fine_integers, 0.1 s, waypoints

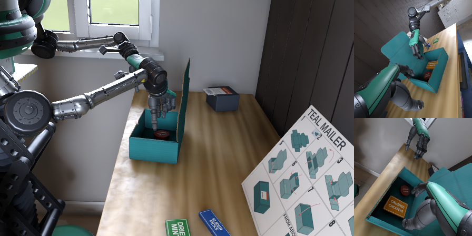R 483 5 961, 6 -1 -100, 19 98 0, 73, tips 15 3 124, 24 91 125, 7 91 126, -10 41 66, -21 39 59. L 417 228 984, 23 -26 -94, -60 73 -34, 71, tips 15 -4 125, 24 -89 125, 6 -89 125, -10 -40 66, -21 -40 59. Base. Camera 505 -940 1419, 4 90 -43, 100 -2 5
48334,547,96062,2924,30717,-90,7320,1498,270,12427,2367,9098,12525,653,9082,12556,-1020,4068,6559,-2130,3925,5939,41687,22765,98391,-10041,27958,-4903,7065,1514,-375,12469,2385,-8944,12536,591,-8935,12514,-1013,-4043,6589,-2133,-3956,5940,0,0,0

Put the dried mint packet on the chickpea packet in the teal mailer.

47986,-1806,97044,3992,30681,-104,7359,1510,289,12426,2363,9116,12523,647,9020,12559,-1023,4065,6569,-2056,3843,5888,41694,22689,98422,-10040,27955,-4893,7072,1520,-375,12470,2380,-8993,12531,587,-8952,12516,-1021,-4038,6568,-2100,-3962,5947,6,-5,-5
